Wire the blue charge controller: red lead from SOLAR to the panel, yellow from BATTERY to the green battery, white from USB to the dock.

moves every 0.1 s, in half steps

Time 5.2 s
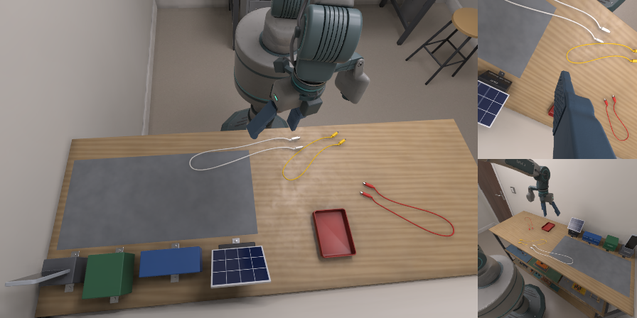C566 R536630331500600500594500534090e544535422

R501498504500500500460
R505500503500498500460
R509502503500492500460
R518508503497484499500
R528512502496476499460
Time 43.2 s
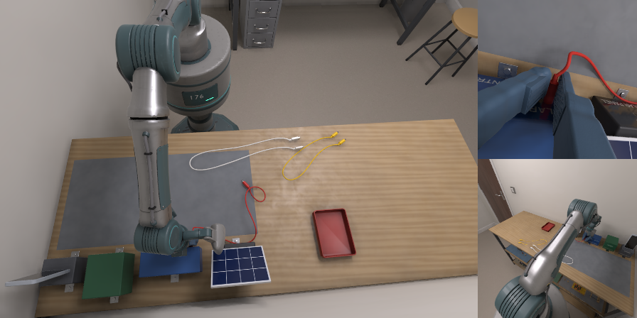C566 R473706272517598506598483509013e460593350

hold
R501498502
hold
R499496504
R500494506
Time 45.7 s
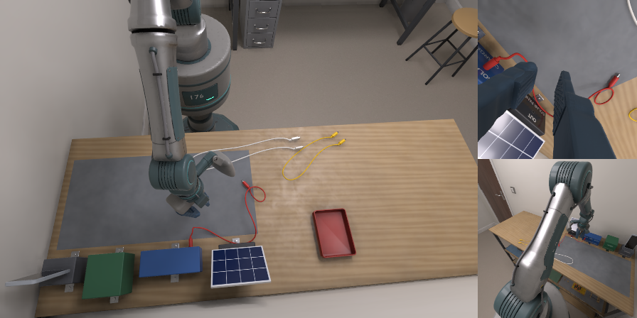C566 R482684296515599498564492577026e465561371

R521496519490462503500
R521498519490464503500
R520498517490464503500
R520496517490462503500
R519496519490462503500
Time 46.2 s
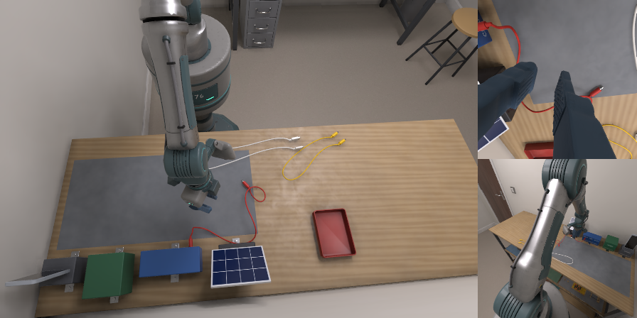C566 R487684300514599494534501594026e468557375

R519496519490462503500
R518498517492462502500
R520498517492462502500
R518498517490462503500
R518496517491462505500
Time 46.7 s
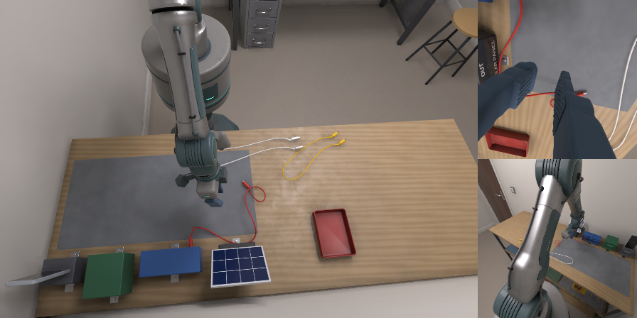C566 R492684305514599491499510600026e470555378

R519496519491462505500
R520496517491462505500
R518498517491464505500
R520498517491464505500
R520496517491462505500
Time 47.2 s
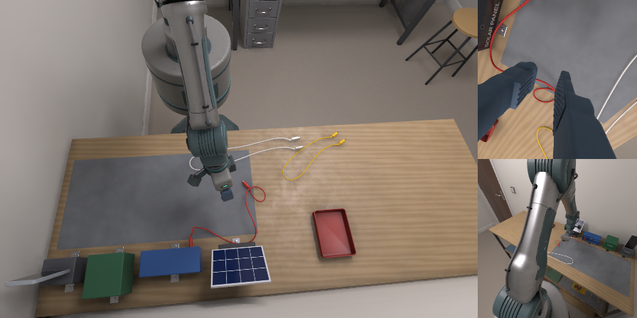C566 R497684309513598487465517592026e473552382

R518496517492462507500
R518496517492462507500
R519498519492462507500
R518496517492462507500
R518498517492462507500
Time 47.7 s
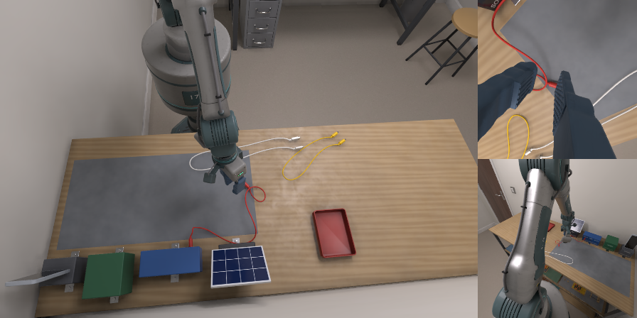C566 R502683313511598484434520573026e476550385

R520496517492464507500
R518498517492464507500
R518498517492462509500
R518498517492462509500
R518496517492462509500
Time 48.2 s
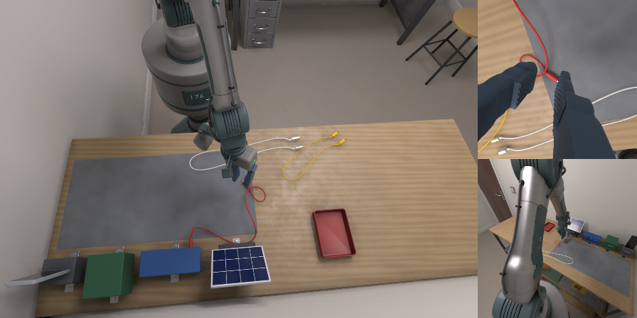C566 R507684317510597480412518545026e478549388

R518496517492464509500
R517496515492464509500
R518500517492464509500
R515504514493464511500
R512508511494464514500
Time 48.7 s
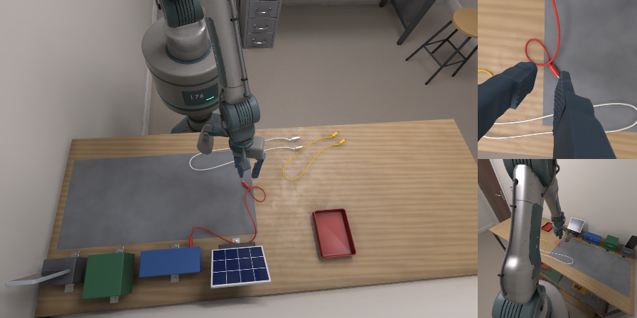C566 R512684320509597477401512512026e481548391

R508516506497466518500
R505524503498468521500
R504526499499468523500
R504528499501468523500
R502528499501470523500
